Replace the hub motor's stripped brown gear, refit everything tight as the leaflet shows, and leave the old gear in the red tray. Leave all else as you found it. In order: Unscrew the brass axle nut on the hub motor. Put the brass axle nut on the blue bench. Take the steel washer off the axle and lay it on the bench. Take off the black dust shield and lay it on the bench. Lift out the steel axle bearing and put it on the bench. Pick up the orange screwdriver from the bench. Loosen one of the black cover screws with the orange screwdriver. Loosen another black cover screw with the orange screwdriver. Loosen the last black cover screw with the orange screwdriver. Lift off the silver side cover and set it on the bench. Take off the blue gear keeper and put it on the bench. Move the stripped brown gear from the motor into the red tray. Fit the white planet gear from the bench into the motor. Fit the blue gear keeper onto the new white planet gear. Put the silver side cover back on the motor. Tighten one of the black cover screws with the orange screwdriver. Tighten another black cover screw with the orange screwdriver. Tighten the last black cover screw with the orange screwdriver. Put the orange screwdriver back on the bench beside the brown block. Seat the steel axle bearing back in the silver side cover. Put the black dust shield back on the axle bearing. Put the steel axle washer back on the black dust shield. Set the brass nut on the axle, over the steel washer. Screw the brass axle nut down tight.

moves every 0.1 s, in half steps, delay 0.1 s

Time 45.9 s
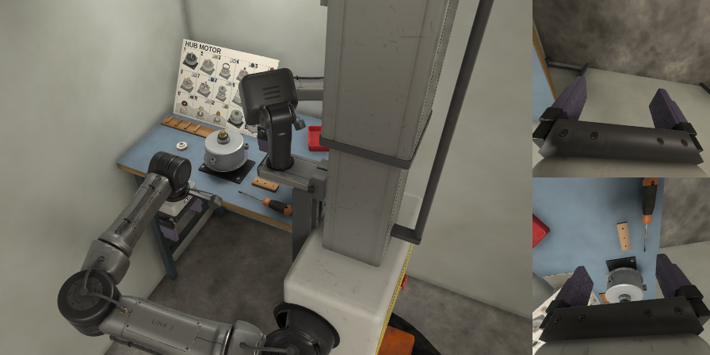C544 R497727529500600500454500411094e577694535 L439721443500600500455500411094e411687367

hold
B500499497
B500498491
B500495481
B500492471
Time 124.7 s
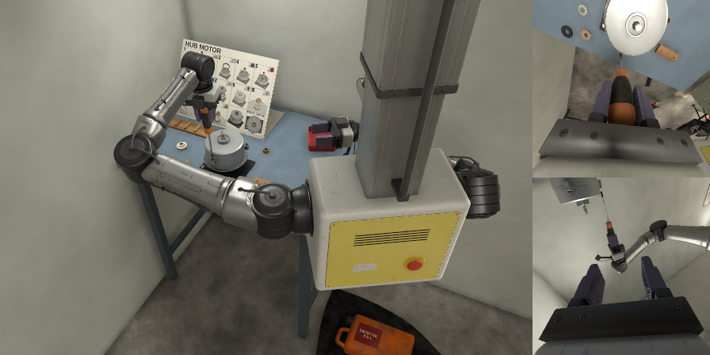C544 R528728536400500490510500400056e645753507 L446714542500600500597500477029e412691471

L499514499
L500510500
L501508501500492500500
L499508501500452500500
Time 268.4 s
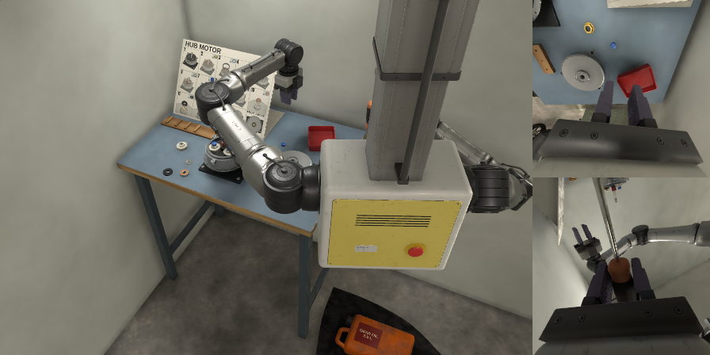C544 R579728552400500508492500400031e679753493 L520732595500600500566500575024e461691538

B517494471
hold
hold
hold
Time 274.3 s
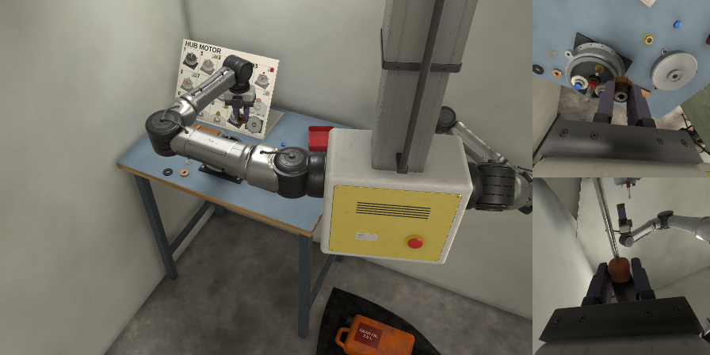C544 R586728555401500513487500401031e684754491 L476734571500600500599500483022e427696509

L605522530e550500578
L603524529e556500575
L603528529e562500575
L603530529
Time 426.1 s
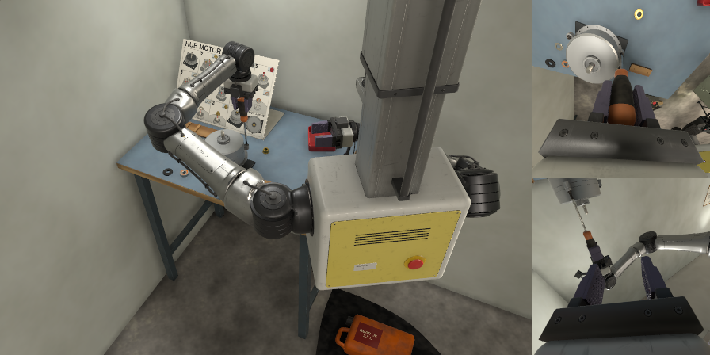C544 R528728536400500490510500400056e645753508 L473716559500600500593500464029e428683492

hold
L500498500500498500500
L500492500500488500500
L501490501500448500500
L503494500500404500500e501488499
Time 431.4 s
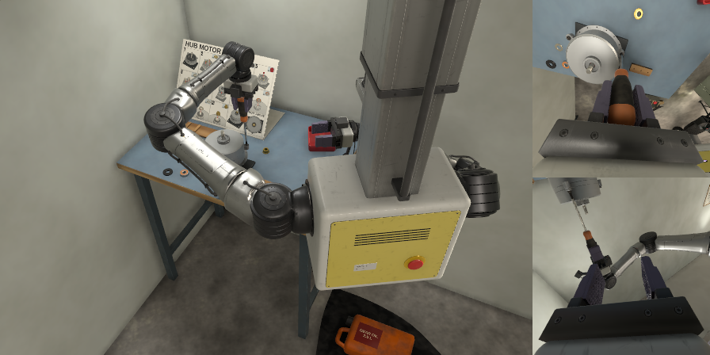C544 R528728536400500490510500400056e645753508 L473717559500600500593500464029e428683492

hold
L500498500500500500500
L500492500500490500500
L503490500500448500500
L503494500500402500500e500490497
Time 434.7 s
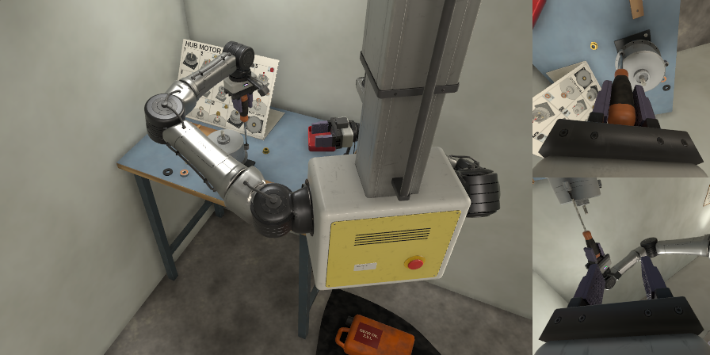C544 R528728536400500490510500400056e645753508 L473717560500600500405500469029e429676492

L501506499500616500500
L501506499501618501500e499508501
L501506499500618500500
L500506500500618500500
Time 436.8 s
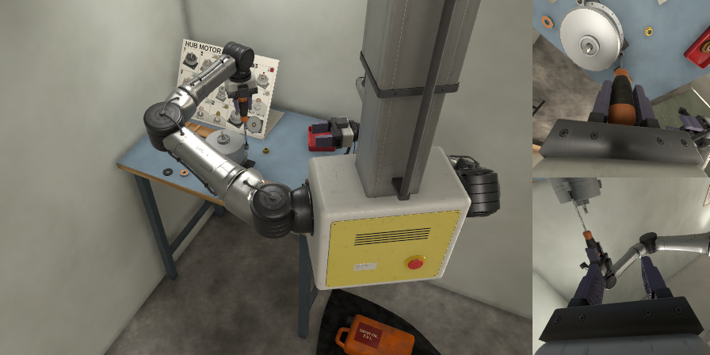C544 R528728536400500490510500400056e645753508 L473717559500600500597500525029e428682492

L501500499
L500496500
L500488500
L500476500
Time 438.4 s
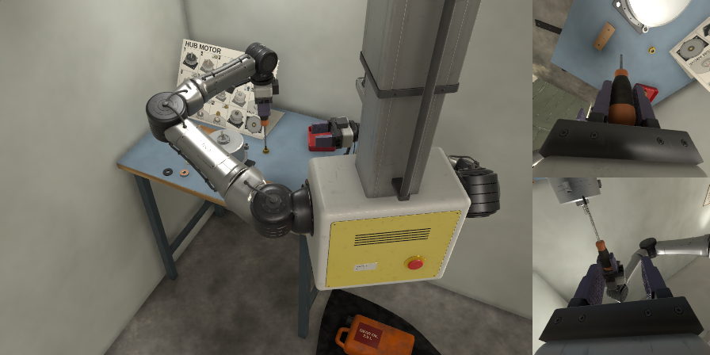C544 R528728536400500490510500400056e645753508 L493714546500600500476500597029e431674494

L559522462500386500500e518486513
L555522463500388500500e522482515
L551520468499388499500e520482513
L544518472500394497500e519486512
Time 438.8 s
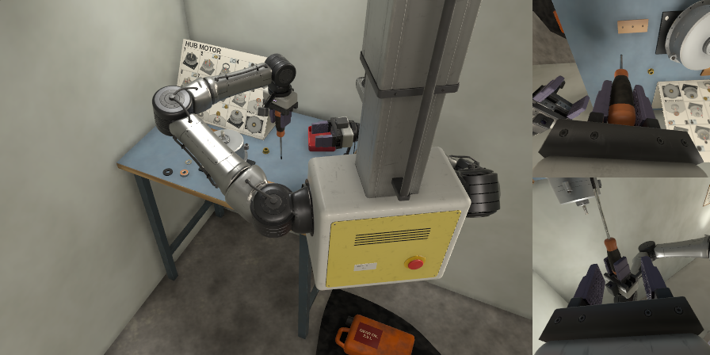C544 R528728536400500490510500400056e645753508 L506719538500600501413499549029e436670497

L529512480501410499500e515488508
L515506489500432500500e510488504
L506502497500462500500
hold
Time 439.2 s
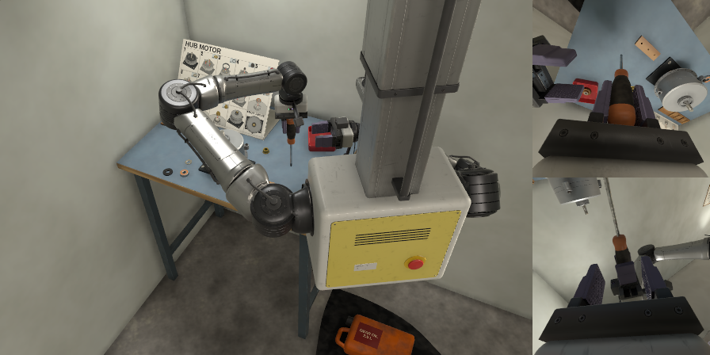C544 R528728536400500490510500400056e645753508 L511721534500600501400500491029e438668498

hold
L500498500
R494500500
R467500497
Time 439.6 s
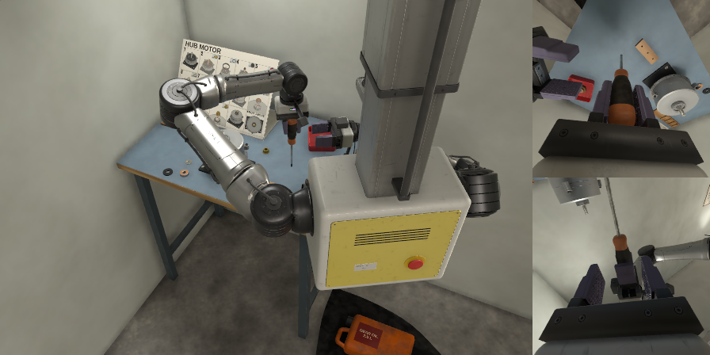C544 R528728536400500490510500400056e645753508 L511721534500600501400500490029e438668498

R437500494
R427500491
R436500493
R452500494
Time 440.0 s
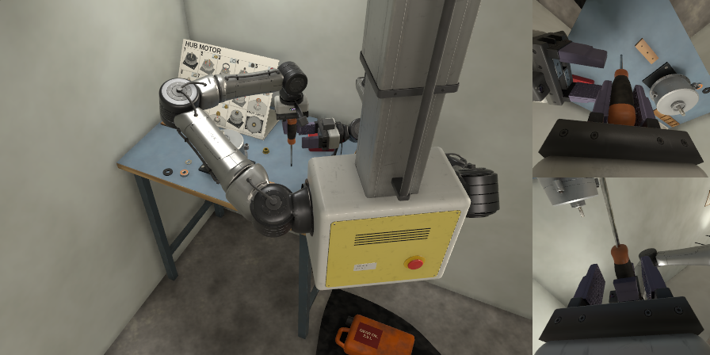C544 R515728534400500490510500400056e634753512 L511721534500600501400500490029e438668498

R463500496e471492514
R474498498e482492511
R484500499e489496506
R493500499e496498502
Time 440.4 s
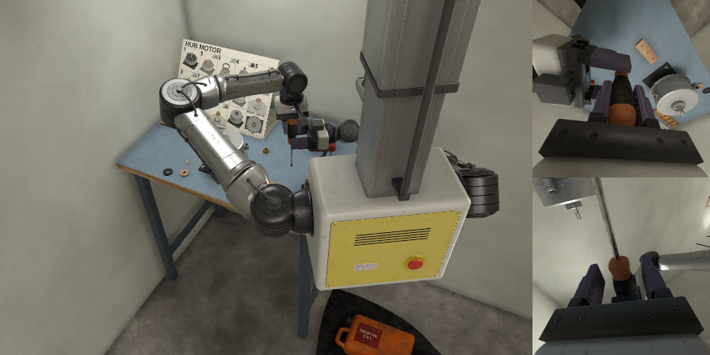C544 R509728534400500490510500400056e629751514 L511721534500600501400500491029e438668498

hold
R500500500
R500500500500500500494
R500500500
hold
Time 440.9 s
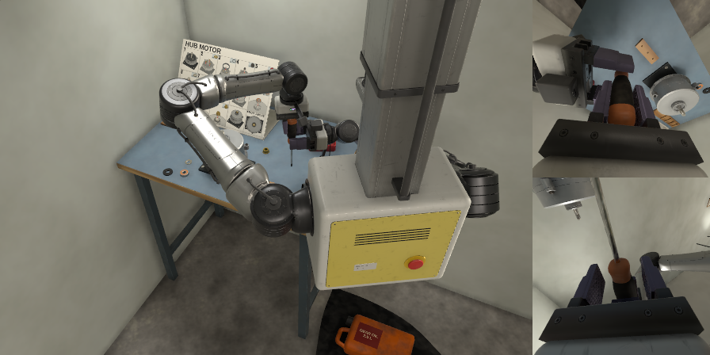C544 R509728534400500490510500400056e629751514 L511721534500600501400500491029e438668498

hold
R500500500500500500494
hold
R500500500500500500494
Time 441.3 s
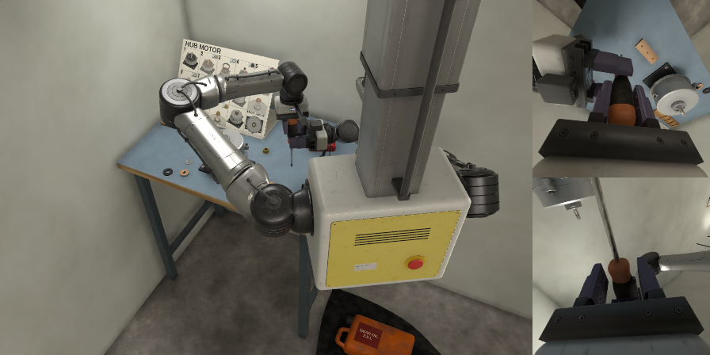C544 R509728534400500490510500400044e629751514 L511721534500600501400500491029e438668498

hold
R500500500500500500494
hold
R500500500500500500494
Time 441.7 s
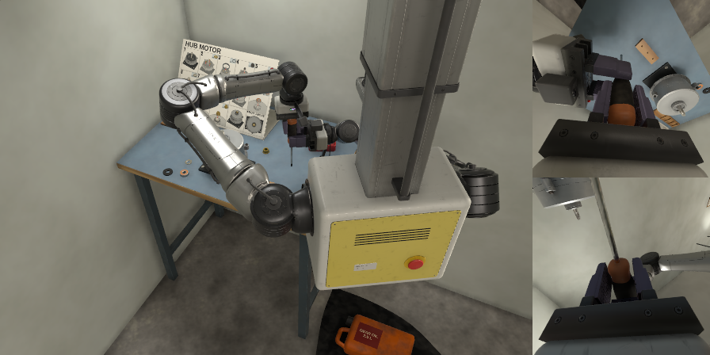C544 R509728534400500490510500400032e629751514 L511721534500600501400500491029e438668498

hold
R500500500500500500494
hold
hold
L500500500500500500519
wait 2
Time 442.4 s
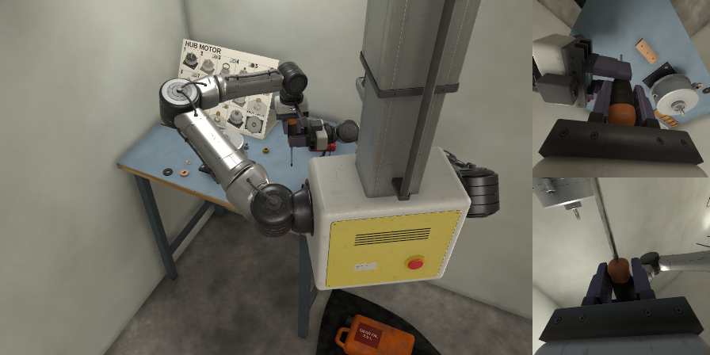C544 R509728534400500490510500400031e629751514 L511721534500600501400500491032e438668498

hold
hold
hold
L500496500
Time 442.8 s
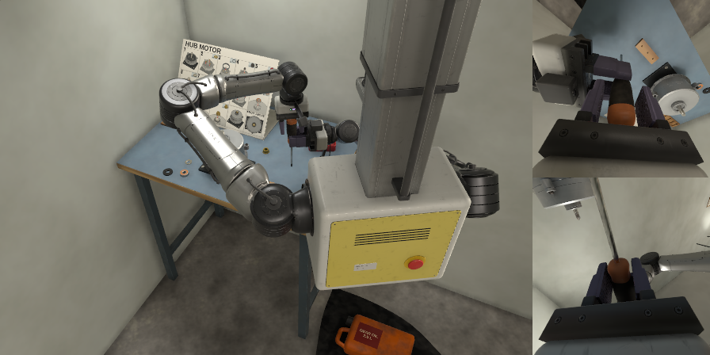C544 R509728534400500490510500400031e629751514 L511721534500600501400500491048e438668498

L500492500
L500484500
L500474500
L500464500
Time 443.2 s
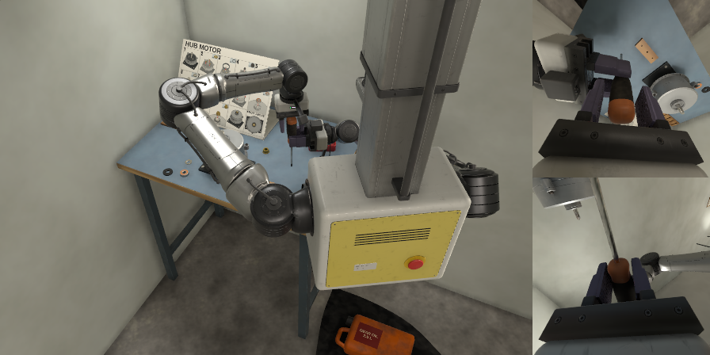C544 R509728534400500490510500400031e629751514 L511718534500600501400500491048e438667497

L500456500
L500448500
L500446500
R497504497501500487500 L489454503500500500495
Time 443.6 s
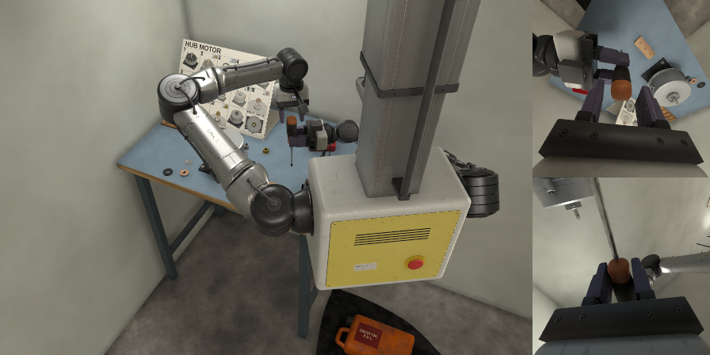C544 R509728534400500490510500400031e629751514 L511707534500600501400500491048e439663496

R493514493504500463500 L469464507e486486479
R491524486511486443500 L441482511497502500500
R488534478516464428500 L416502515500504500496
R484540467522442425500 L400522515500504500500
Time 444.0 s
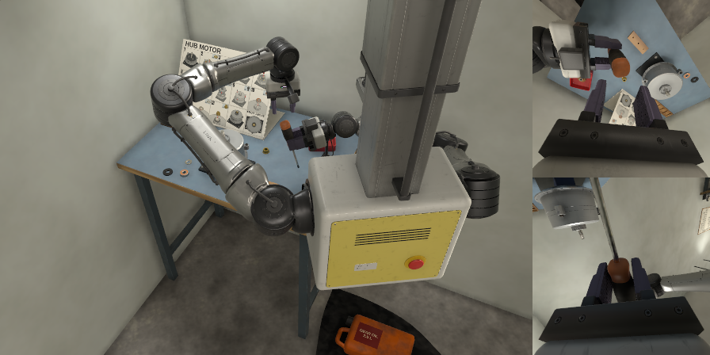C544 R507733531409536481521501402031e627733525 L500703536500600500400500492041e433663490

R483542460528428428500 L395530515
R485544460535422437500 L397536518499502501500e453534457
R487542464543420444500 L402542516500504500500e458534459
R487544467547416454500 L403546515500504500500e461534459
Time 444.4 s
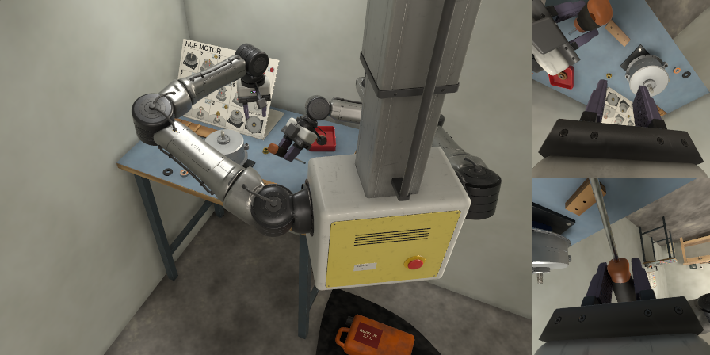C544 R504742523454578458569501428031e605716531 L479711540500600500400500494041e422671481

R484544470552414464500 L403550515
R480546471554412473500e402448483 L404552516500502500500
R478544474554410482500e414458479 L407554516501502501500
R476548476546408494500e428476478 L410556516501502501500
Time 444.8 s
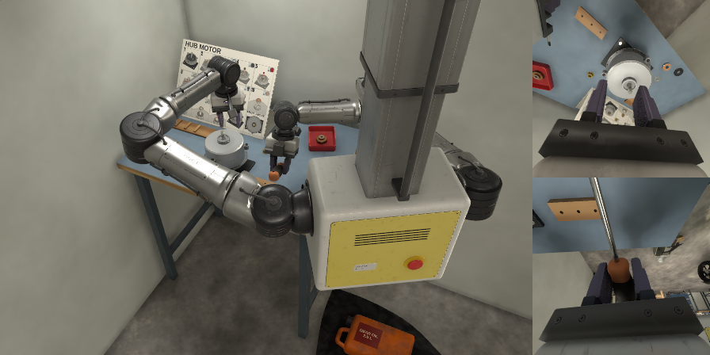C544 R500752517496597477599501484031e584705528 L459721543500600500400500496041e415679474

R475550474536404503500e445494480 L413558515500502500500
R475554471523400505500e455506481 L414564514500502500500
R475558471510396504500 L417566514
R480560477501404501500 L420568514501502501500
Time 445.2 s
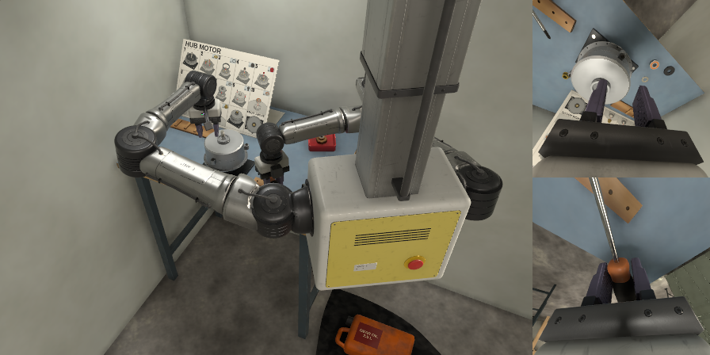C544 R494763511503600495584500554031e573706524 L441734546501600500400501498041e412685470

R487556485500416500500 L421574512501504501500
R494550492500440500500 L426580513
R497544497500472500500 L433582512500502500500e500526506
R499536499 L441588511500502500500e503526511
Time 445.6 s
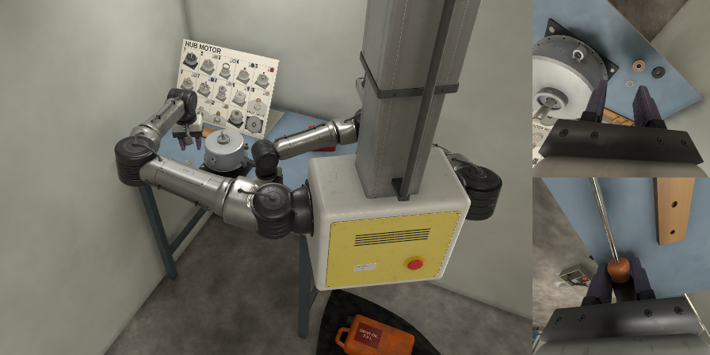C544 R492774509505600497553500585031e570712521 L425751549500600500400500500041e411691470

R500528500 L452592511e506528517
R500520500 L466590507501502501500e506530517
R500514500 L480578504e508530515
R500506500 L493556502e506518514
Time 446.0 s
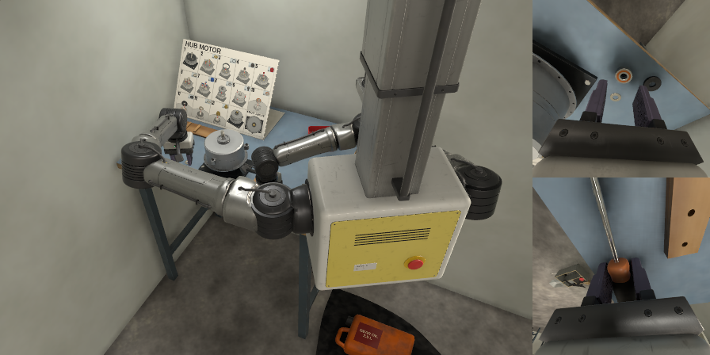C544 R492779509505600497553500585031e569715520 L417771550500600500400500501041e413698473

L499532501500500500500e505510510
L500514503
hold
hold
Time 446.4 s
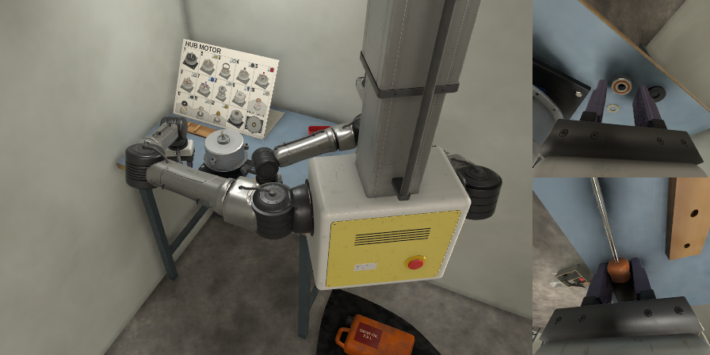C544 R492779509505600497553500585031e569715520 L416774551500600500400500501041e413699474

L500498500
hold
R500500500500500500521
hold
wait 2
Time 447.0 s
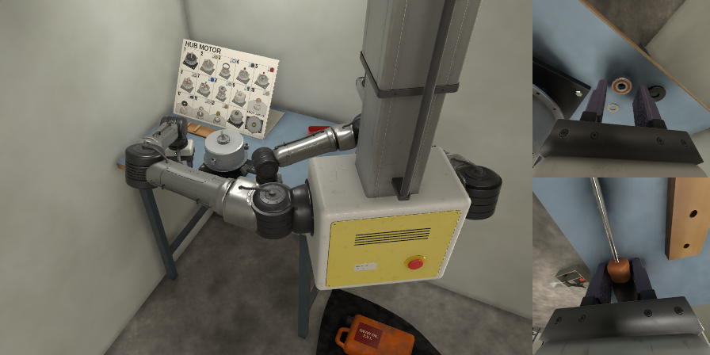C544 R492779509505600497553500585042e569715520 L416773551500600500400500501041e413699474

hold
hold
R500498500
R500492500
R500484500
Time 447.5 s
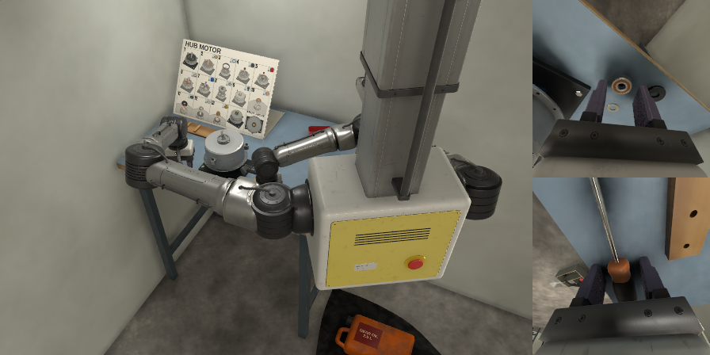C544 R492779509505600497553500585052e569715520 L416773551500600500400500501041e413699474

R500476500
R500466500
R500456500
R506444497501500501500e509462511
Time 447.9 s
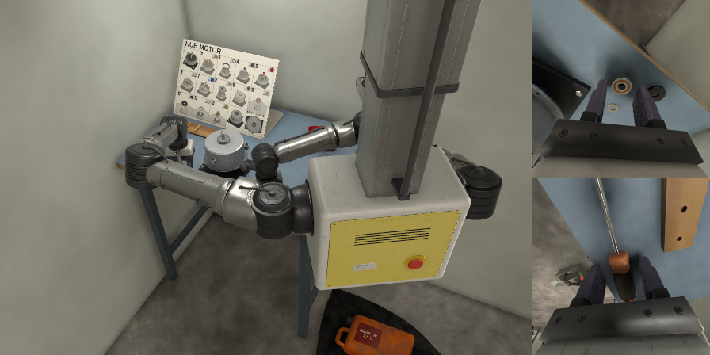C544 R492773509505600497553500584052e570711522 L416773551500600500400500501041e413699474

R514430491502500504500e518454516
R522418485502500504500e526448519
R529412480502500504500
R529420477502500504500
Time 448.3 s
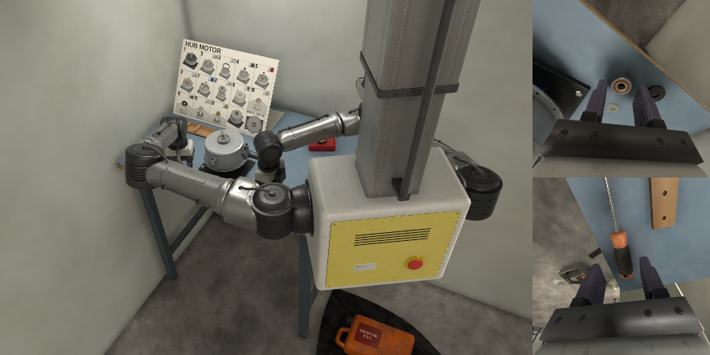C544 R496758507502600499553500585052e575701525 L417773551500600500400500501041e413699474

R525436482502500504500
R516460488501500501500
R508482494
R501496499500500500500
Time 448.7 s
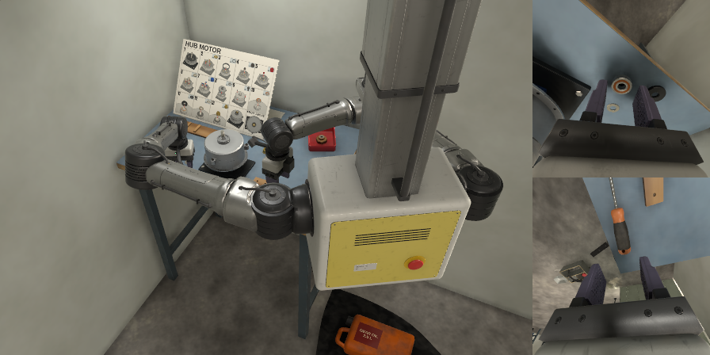C544 R500746504500600500553500585052e578696527 L417773551500600500400500501041e413699474

R500500500
hold
L500508500
L500522500
L500528500
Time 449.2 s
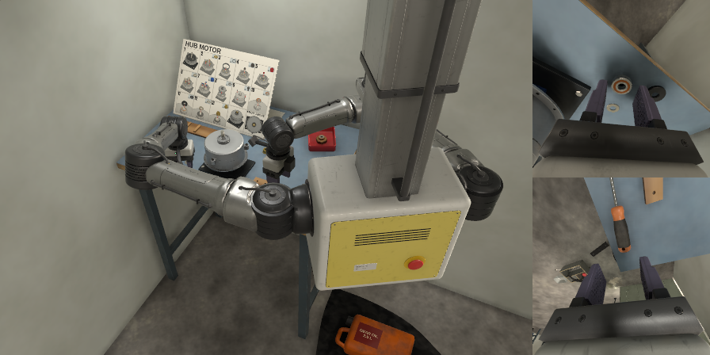C544 R500746503500600500553500585052e579696527 L416775551500600500400500501041e414700474

L501522501
L501510501
L500504500
hold
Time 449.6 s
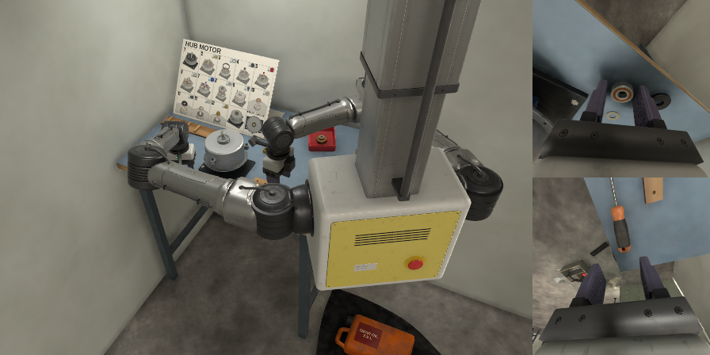C544 R500746504500600500553500585052e579696527 L417778551500600500400500501041e414701475

hold
hold
L500500500500500500460
hold
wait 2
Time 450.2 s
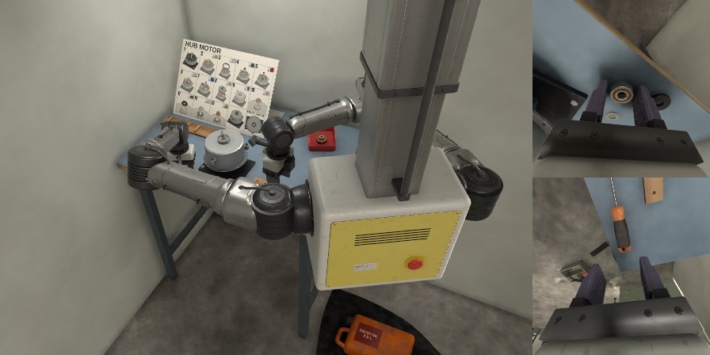C544 R500746503500600500553500585052e579696527 L417778551500600500400500501032e414701475

hold
hold
L500498500
L500494500
L499488501
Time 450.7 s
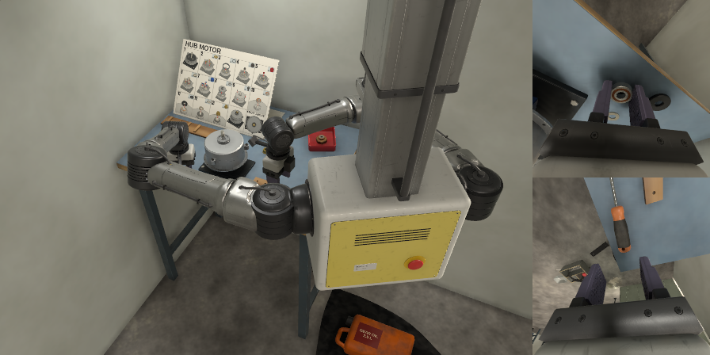C544 R500746503500600500553500585052e579696527 L417778551500600500400500501029e414701475

L499484501
L501468501
L506446500
L514426502
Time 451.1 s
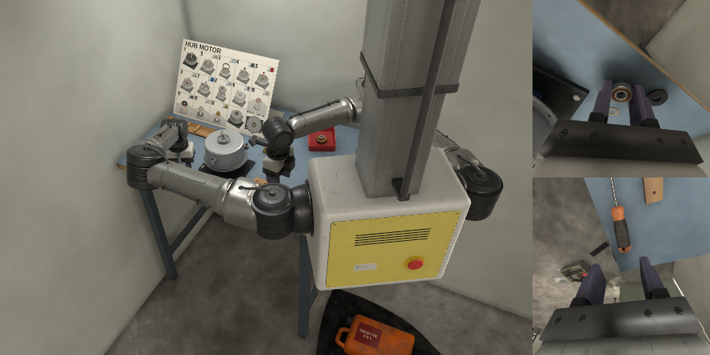C544 R500746503500600500553500585052e579696527 L417773551500600500400500501029e413699473

L524414506e498462496
L537410510
L549412512
L557418511
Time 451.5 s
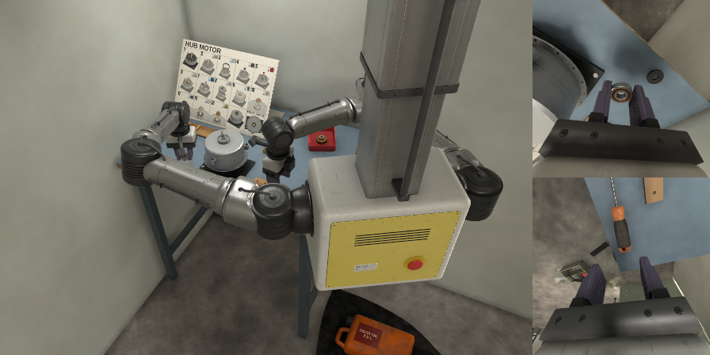C544 R500746503500600500553500585052e579696527 L424753552500600500400500501029e413691473

R500500500 L563422514
L570428515
L576434518
L579444518e523468531
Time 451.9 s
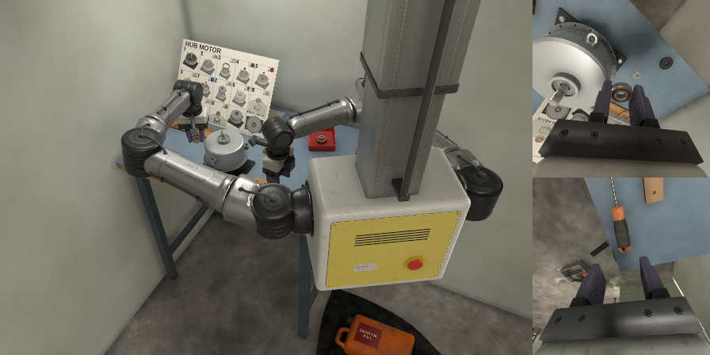C544 R500746503500600500553500585052e578696527 L436739555500600500400500501029e416686477

L582456517e527470538
L570480515e524480533
L550506510e517496523
L526520504e508506512
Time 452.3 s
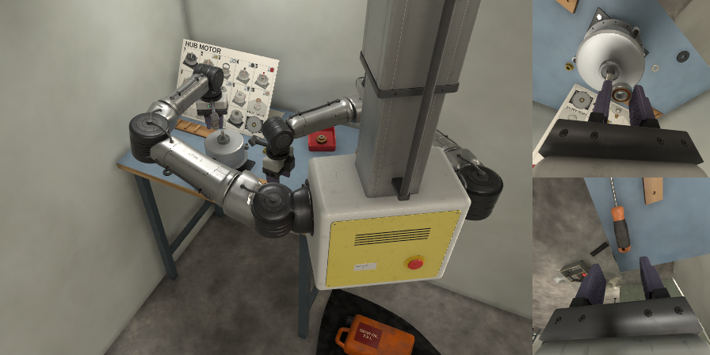C544 R500746504500600500553500585052e578696527 L453733558500600500400500501029e421682483

L510518501
L500508500
L499502501
hold
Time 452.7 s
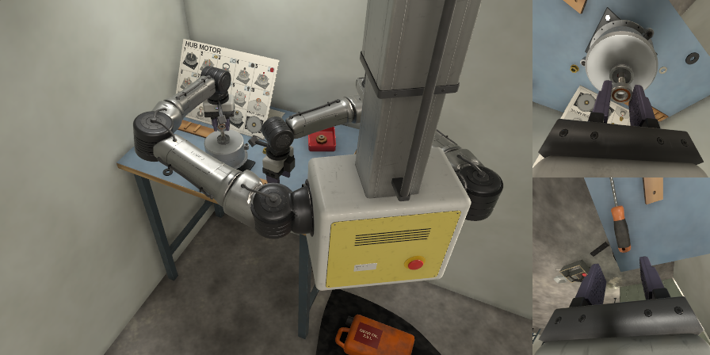C544 R500746503500600500553500585052e578696527 L454735558500600500400500501029e421683484

hold
hold
L500508500
L500516500
L500516500
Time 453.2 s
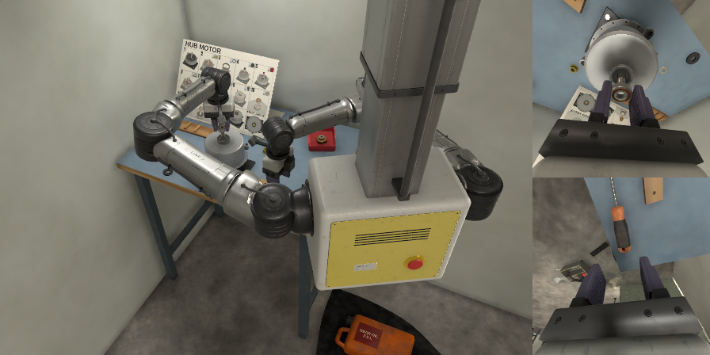C544 R500746504500600500553500585052e578696527 L454737559500600500400500501029e421684484

L500510500
hold
L500504500
hold
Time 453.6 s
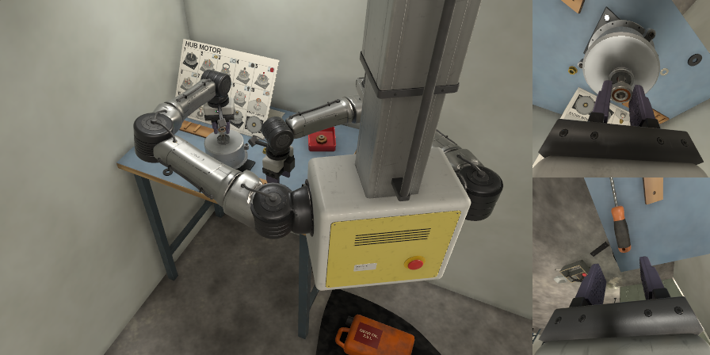C544 R500746503500600500553500585052e578696527 L454738558500600500400500501029e421684484

hold
L500514500
L500526500
L500532500
L500528500
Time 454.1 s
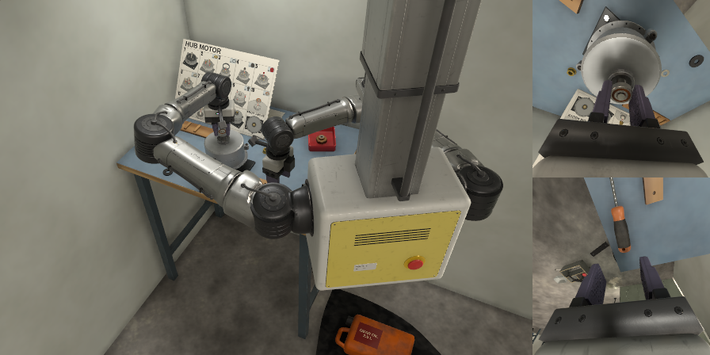C544 R500746503500600500553500585052e578696527 L454742558500600500400500501029e421686484

L500522500
L500512500
hold
hold
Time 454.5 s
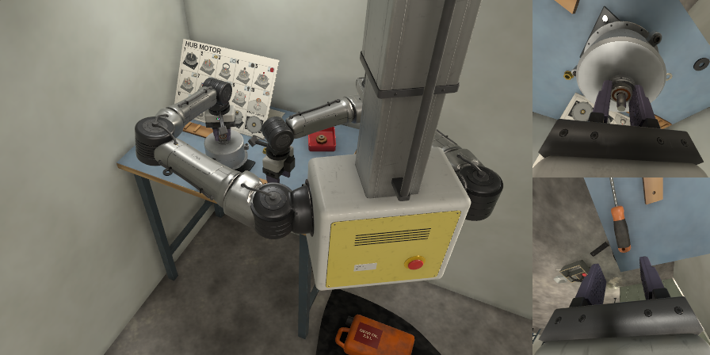C544 R500746503500600500553500585052e578696527 L454746558500600500400500501029e421687485

hold
L500500500500500500511
hold
hold
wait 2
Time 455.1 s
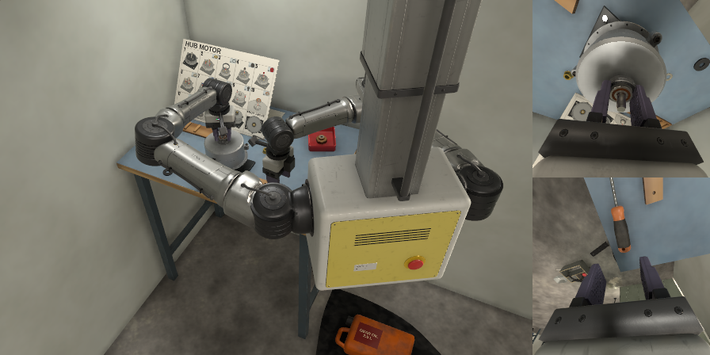C544 R500746503500600500553500585052e578696527 L454746558500600500400500501040e421687485

hold
L500498500
L500494500
L500486500
L500478500
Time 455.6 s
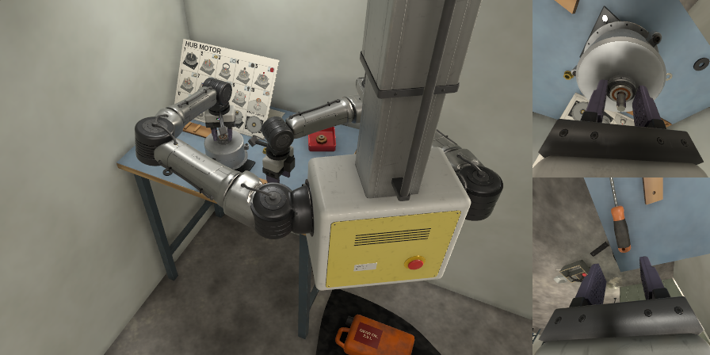C544 R500746503500600500553500585052e578696527 L454745558500600500400500501040e421687484

L500472500
L500464500
L490462499500500500505
L470466497e494482486
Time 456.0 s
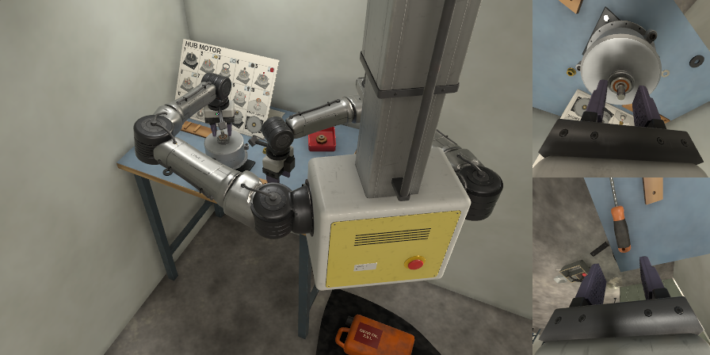C544 R500746503500600500553500585052e579696527 L454738558500600500400500501040e420685484

L442482496
L415504493
L399528489
L397542488
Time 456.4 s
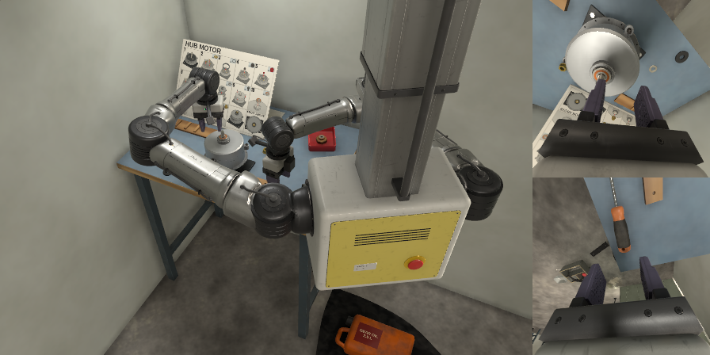C544 R500746504500600500553500585052e579696527 L440736557500600500400500501045e417686478

L402552489e485518478
L406556490e488522484
L410562492e491528489
L415570490e494532495
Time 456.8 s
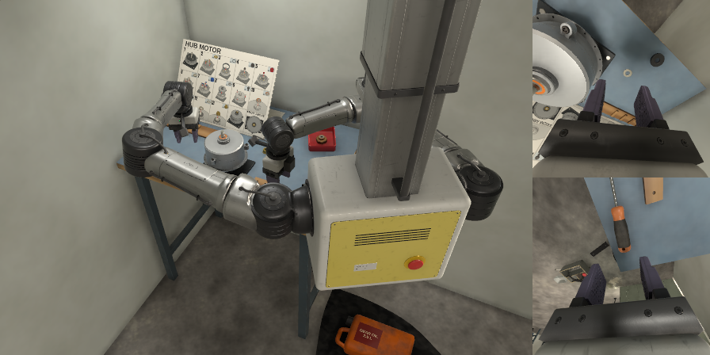C544 R500746504500600500553500585052e579695527 L420747555500600500400500501045e414691474

L423578492e500530506
L432586495
L449584497
L470574497
